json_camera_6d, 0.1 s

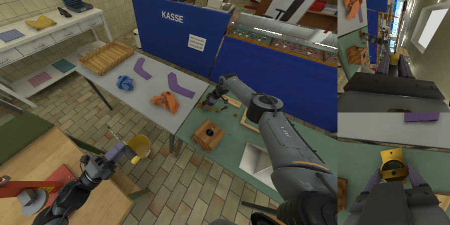R 301 -65 912, -25 44 86, 32 -80 50, 74. L -181 132 443, 64 -69 33, -6 -47 -88, 27. Base. Camera 777, 0 -53 -85
{"right": {"position": [0.301, -0.065, 0.912], "rotation": [-0.915, -0.400, -0.057, 0.320, -0.803, 0.503], "gripper": 0.074}, "left": {"position": [-0.181, 0.132, 0.443], "rotation": [-0.765, -0.547, 0.341, -0.057, -0.470, -0.881], "gripper": 0.027}, "base": [0.000, 0.000, 0.000]}

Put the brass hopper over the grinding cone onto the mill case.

{"right": {"position": [0.300, -0.077, 0.894], "rotation": [-0.915, -0.399, -0.056, 0.319, -0.804, 0.502], "gripper": 0.064}, "left": {"position": [-0.181, 0.132, 0.442], "rotation": [-0.765, -0.547, 0.341, -0.057, -0.469, -0.881], "gripper": 0.000}, "base": [0.000, 0.000, 0.000]}
